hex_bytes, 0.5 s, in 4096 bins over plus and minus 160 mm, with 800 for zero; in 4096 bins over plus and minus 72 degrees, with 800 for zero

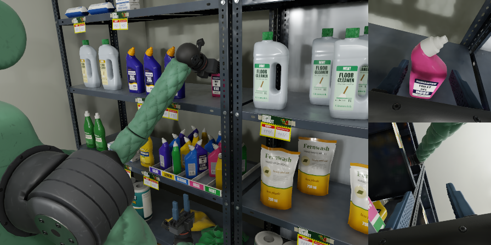R -49 643 1055, 0 -100 0, -64 0 -77, 55. L 127 178 1254, 57 45 69, 77 0 -63, 69. Base. Camera 642, -2 29 96, 100 6 0

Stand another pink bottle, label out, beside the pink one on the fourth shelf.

7FF8048038008008007FE4307F43F580A7927FF57C800800800
